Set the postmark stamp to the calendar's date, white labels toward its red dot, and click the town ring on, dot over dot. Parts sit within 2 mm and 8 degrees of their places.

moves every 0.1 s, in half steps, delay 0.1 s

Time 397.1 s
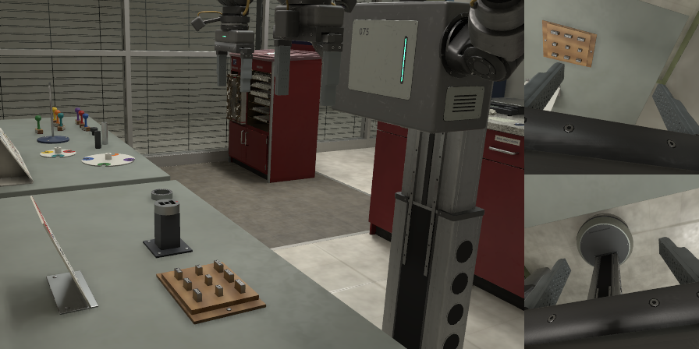C515 R484535571500600500451500587110e476445630 L515525451500600500549500413110e577447455

hold
B505500496
B518500485
B532499473
B538499468
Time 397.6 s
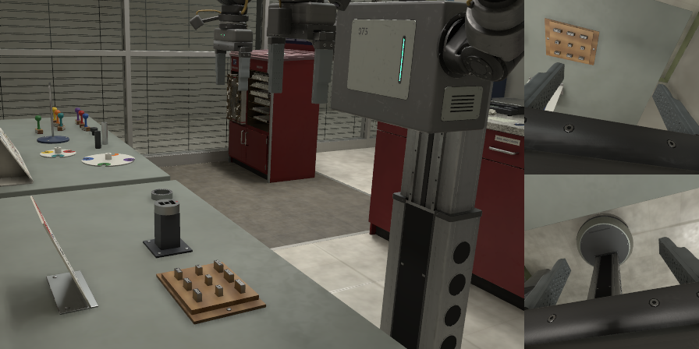C515 R480534572499600500454500589110e472445632 L506524452499600500546500411110e567447453

R482508498 L480508499 B532499474
B517500487
L514494503
hold
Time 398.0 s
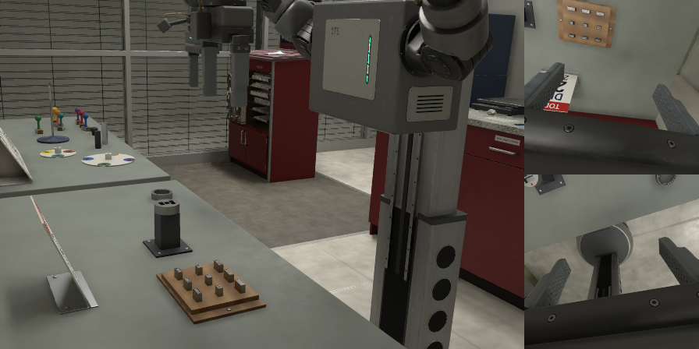C515 R465536573502600500459500591110e467445634 L485526451502600500541499409110e553447451

hold
hold
hold
hold
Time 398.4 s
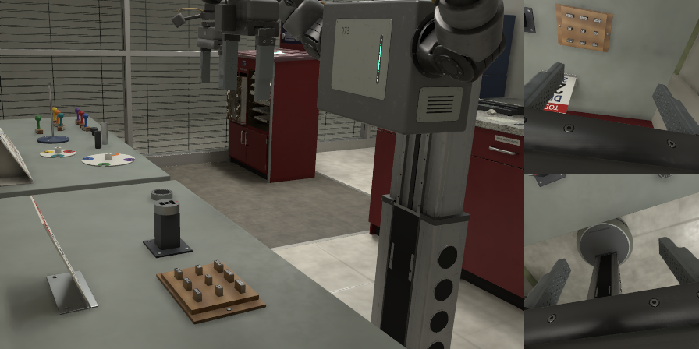C515 R474533575499600499458500591110e468445634 L494523453498600500542500409110e554447451

hold
R487506492
hold
hold
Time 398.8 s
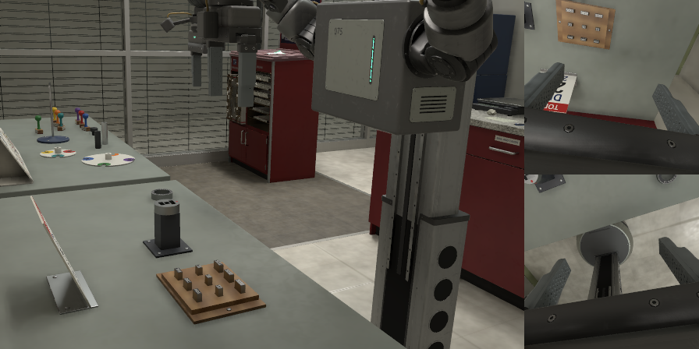C515 R468536573501600500459500591110e467446634 L489526451501600500541500409110e552448451

L510502508498514501486
R497502502 L494520509500530500471
L483544511502554499500
L482558516502574499465
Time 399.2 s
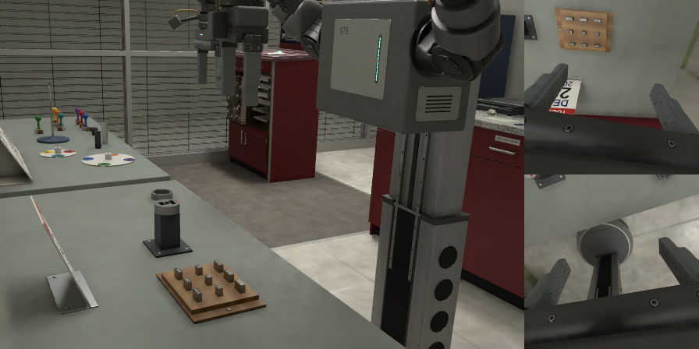C515 R470535574500600500459500591110e467446634 L489528454500600500523500403087e552449450

L488574525500592500500
L492580532498602501480e468542487
L490586535500608500500e465556482
L484590534500612500485e462560486
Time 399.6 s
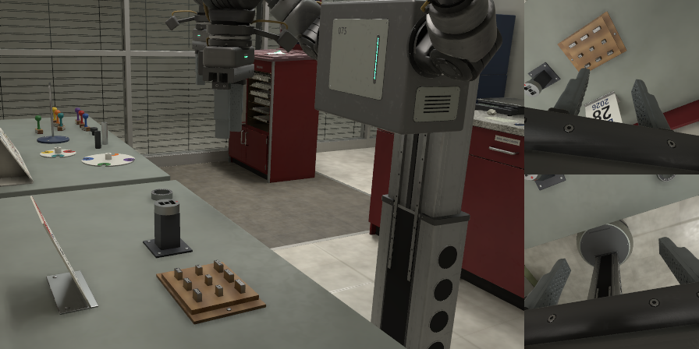C515 R470535574500600500459500591110e467445634 L487544459500600500458500409053e546457448

L480594532500612500500e462562489
L480592532501610502485e461560495
L483592533501610502500e459566496
L486590533501610502500e459562503
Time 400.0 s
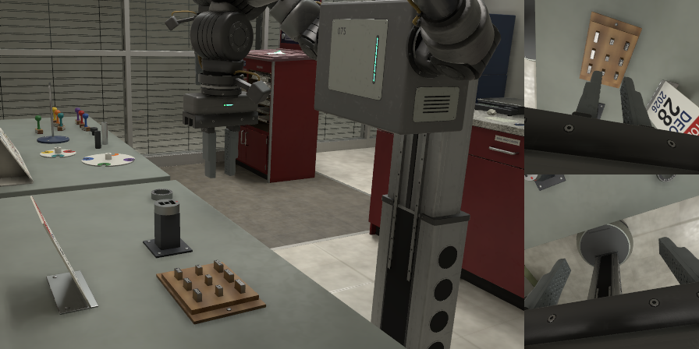C515 R469535574500600500459500591110e467446634 L483563465500600500407500464024e537469447

L487590532500610500500e459558507
L487590528500610500500e462562508
L489594524500610500500e463566510
L490596518501608502500e472570504
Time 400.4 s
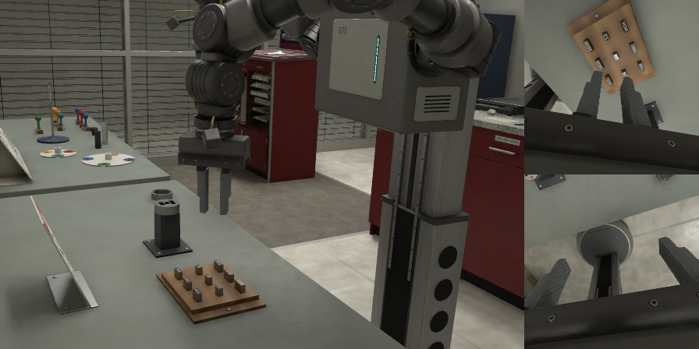C515 R470535574500600500459500591110e467446634 L481581471501600500407501538024e530482449

L494590513501600502500e476562506
L498580508501584502500e482558505
L499566506498564501500e486552504
L498554504500542500500e491544501
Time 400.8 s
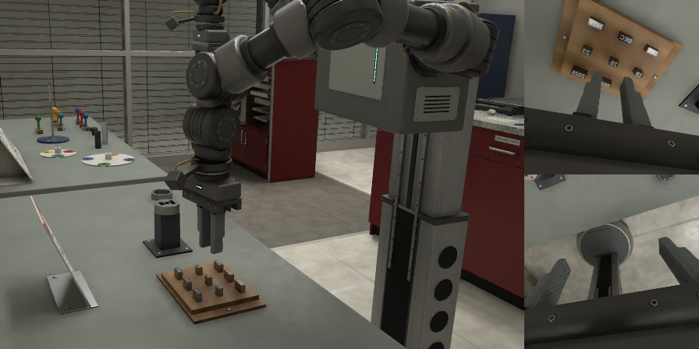C515 R470535574500600500459500591110e467446634 L480598473500600500444500583024e525493450

L498536501500522500500
L500522500
L500510500
hold
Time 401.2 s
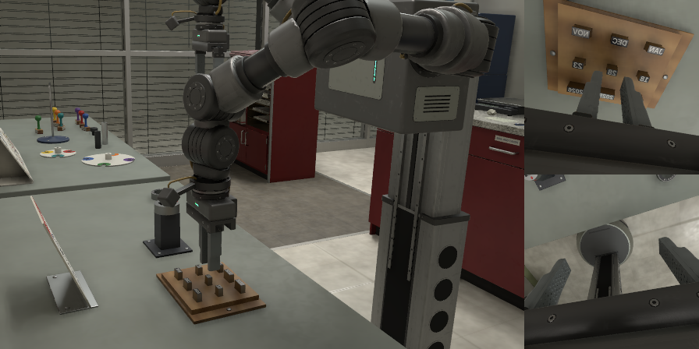C515 R470535574500600500459500591110e467446634 L479603473501600500453500588024e524498450

hold
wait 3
L502506499
L502514499
L502522499
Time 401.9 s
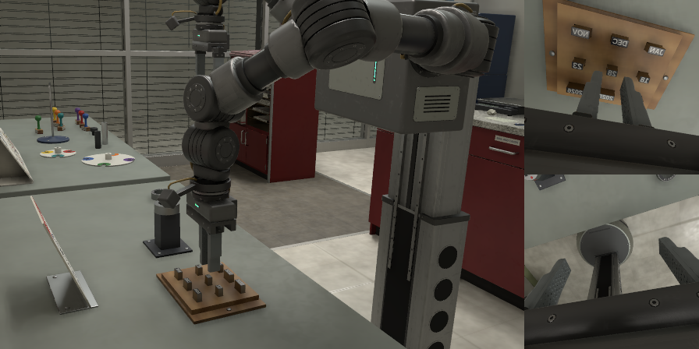C515 R470535574500600500459500591110e467446634 L480604473500600500453500588024e524499450

L500524500
L500522500
L499516503
hold
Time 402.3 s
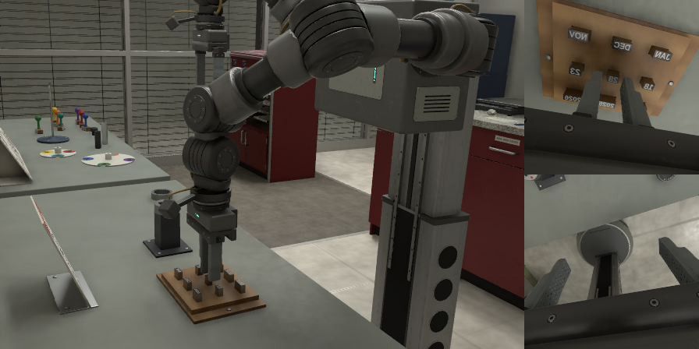C515 R470535574500600500459500591110e467446634 L480608473501600500453500588024e523502451

L500502500
hold
L500500500500500500483
hold
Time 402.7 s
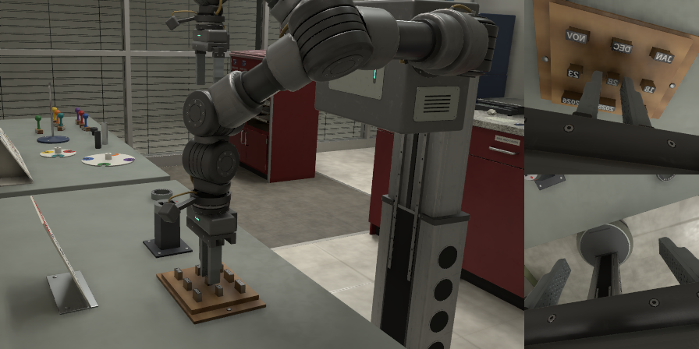C515 R470535574500600500459500591110e467446634 L480609473500600500453500588020e523502451

hold
hold
L500492500
L502480499
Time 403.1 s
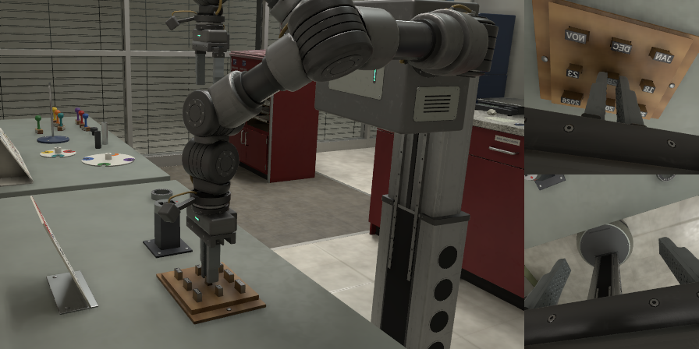C515 R470535574500600500459500591110e467446634 L480609473501600500453500588013e523502451

L499458503
L495432510
L486414526
L476410547
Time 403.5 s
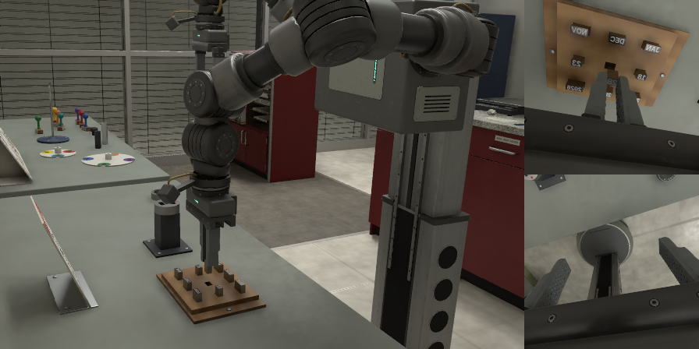C515 R470535574500600500459500591110e467446634 L478597475500600500453500588013e524494451

L463420572500500500500e469446551
L452442588
L446460597
L445470603
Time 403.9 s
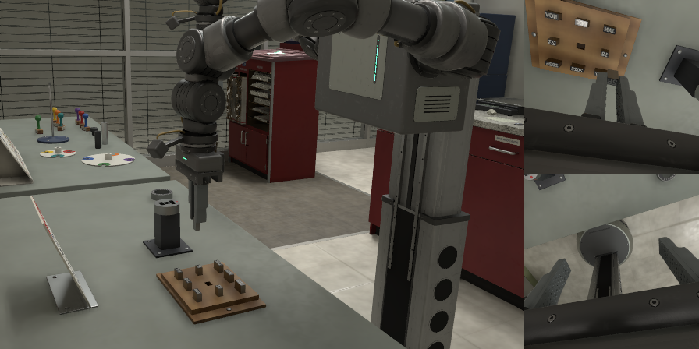C515 R470535574500600500459500591110e467446634 L470584491500600500453500588013e517486463

L445474603
L445476603
L448482596
L452490588
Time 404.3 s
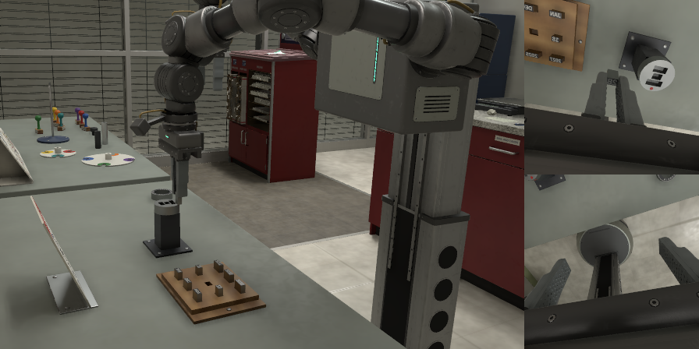C515 R470535574500600500459500591110e467446634 L459579511500600500453500588013e508486481

L464504569
L476516544
L489524519
L496522505
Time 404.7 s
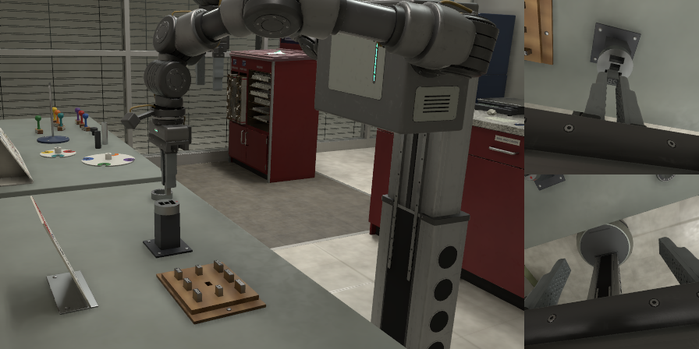C515 R470535574500600500459500591110e467446634 L453582522500600500453500588013e504490493

L500514500
hold
L500502500
hold
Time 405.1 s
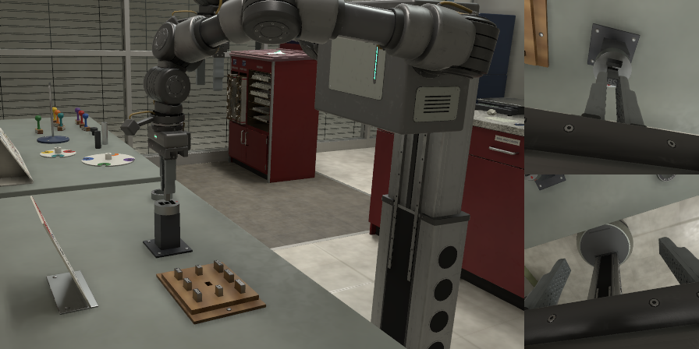C515 R470535574500600500459500591110e467446634 L453584522500600500453500588013e503491493

hold
hold
L502504499
L503508501
L501512502
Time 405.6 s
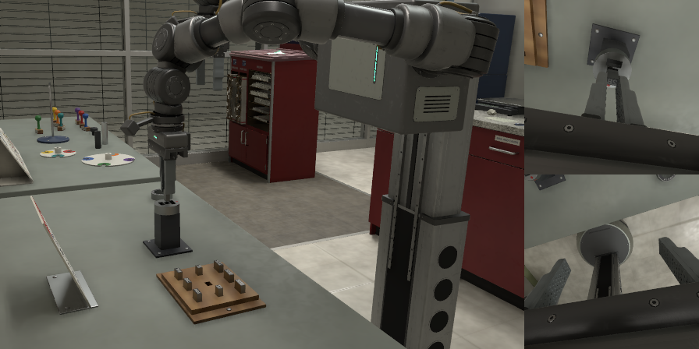C515 R470535574500600500459500591110e467446634 L454585522500600500453500588013e503492493

L500512500
L500512500
L500512500
L500512500
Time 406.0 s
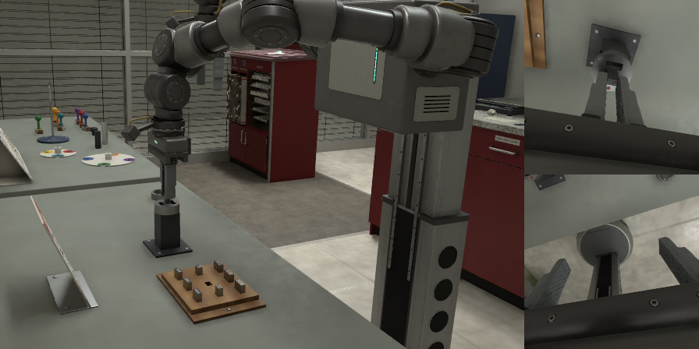C515 R470535574500600500459500591110e467446634 L453587522500600500453500588013e503493493

L500510500
L500506500
hold
hold
L502502499500500500510
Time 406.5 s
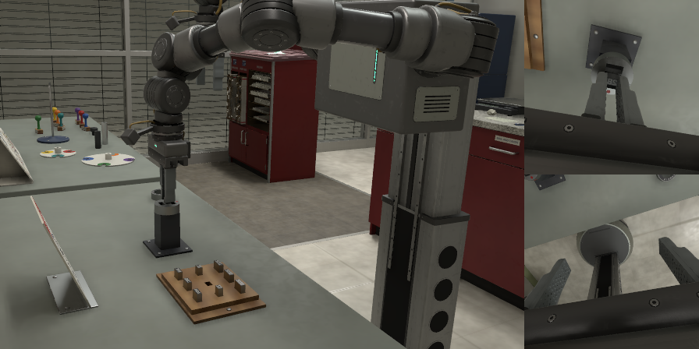C515 R470535574500600500459500591110e467446634 L453588522500600500453500588013e503494493

L502502499500500500509
hold
hold
L500500500
hold
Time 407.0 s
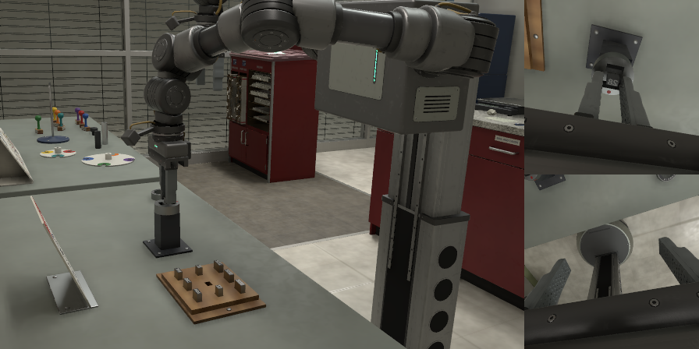C515 R470535574500600500459500591110e467446634 L453589522500600500453500588022e503494493

L501492502
L501480502
L505468485500500500508e507470486
L514464455e518460457
L524474423
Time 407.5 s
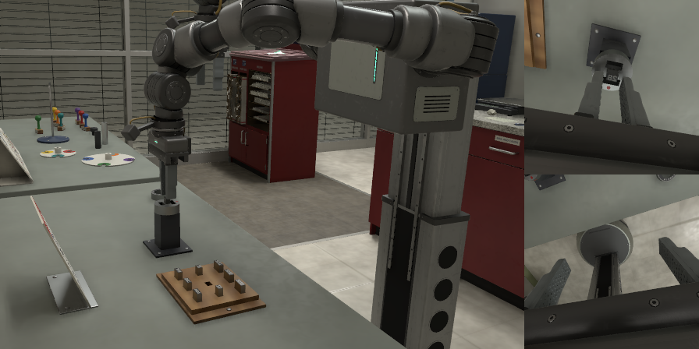C515 R470535574500600500459500591110e467446634 L454585520500600500453500588029e504489490

L533496400
L535516389
L536526383
L536528386
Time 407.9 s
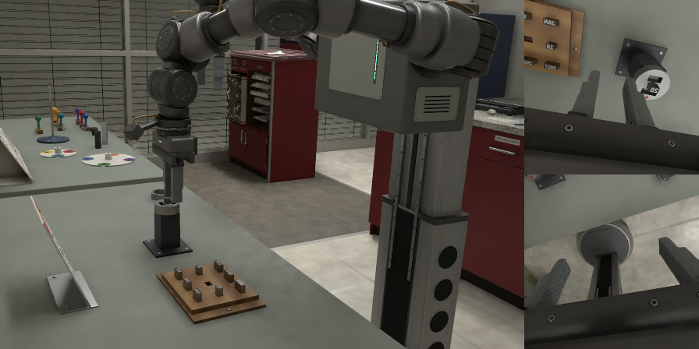C515 R470535574500600500459500591110e467446634 L460584500500600500453500588030e511488472

L535526389
L534532394
L533544400
L528556418
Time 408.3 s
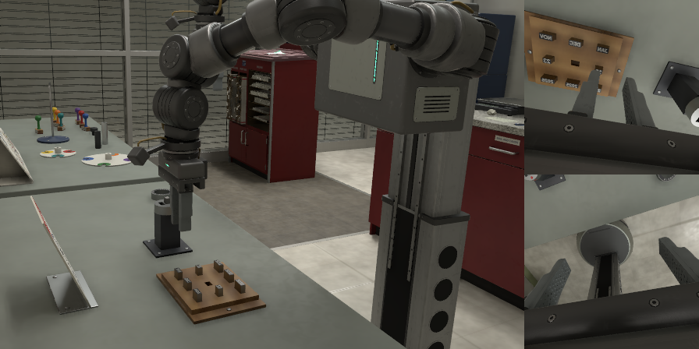C515 R470535574500600500459500591110e467446634 L467590479500600500453500588030e519492458

L518564443e519548466
L508556471e509548480
L505542490e501536494
L500522500
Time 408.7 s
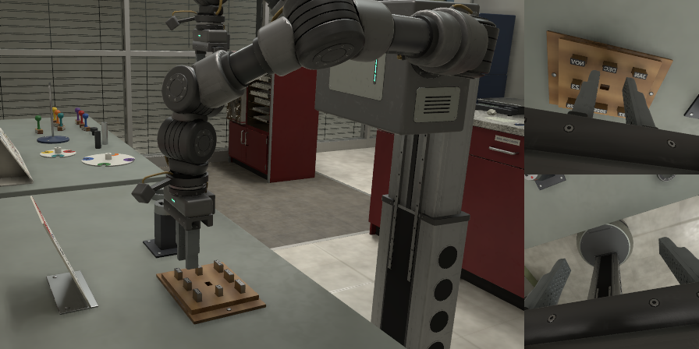C515 R470535573500600500459500591110e467446634 L470602468500600500453500588030e521501454

hold
hold
hold
hold
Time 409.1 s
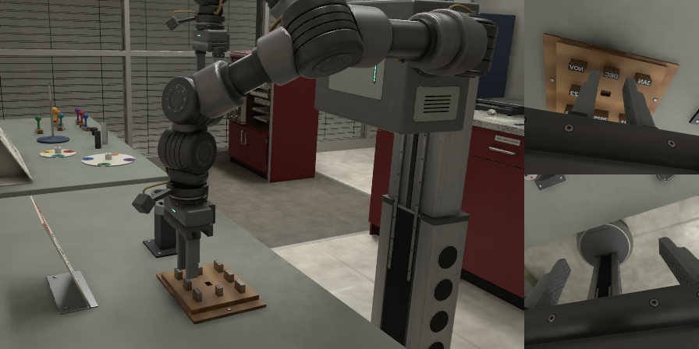C515 R470535574500600500459500591110e467446634 L470604468500600500453500588030e521501454

L500500500
hold
L500500500
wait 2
L500506500
L500514500
L500522500
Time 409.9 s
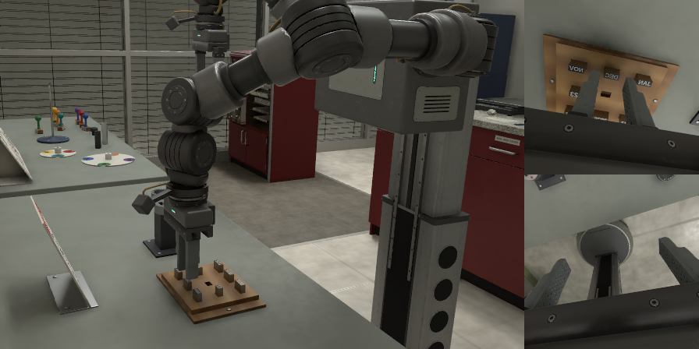C515 R470535574500600500459500591110e467446634 L470605468500600500453500588030e520502454

L500526500
L500524500
L499516498
hold
